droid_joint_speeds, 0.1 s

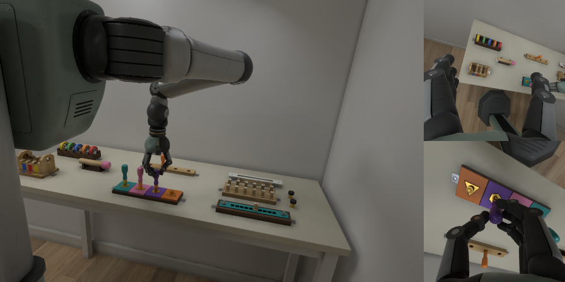R joints 89 39 -111 117 -71 -11 53, 424 -174 106, 1 0 -100, -40 92 0, 18, tips 0 -16 145, 23 11 145, 0 20 147, -23 11 145. L joints 45 122 -27 139 -47 15 -127, 432 383 439, 62 -18 -77, 2 -97 25, 126, tips 0 76 145, 23 -74 147, 0 -74 147, -23 -74 147. Torso joints 812. Base. Camera -411 -427 520, 95 6 -30, 9 -99 9

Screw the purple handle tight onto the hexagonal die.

[-0.07, -0.01, 0.08, -0.01, -0.09, -0.02, 2.09, 0.98, 0.000, 0.000, 0.000, 0.000, 0.000, 0.000, 0.000, 0.000, 0.000, 0.000, 0.000, 0.000, 0.01, 0.00, -0.02, 0.00, 0.00, -0.01, -0.01, 0.00, 0.000, 0.000, 0.000, 0.000, 0.000, 0.000, 0.000, 0.000, 0.000, 0.000, 0.000, 0.000, 0.003, 0.000, 0.000, 0.00]
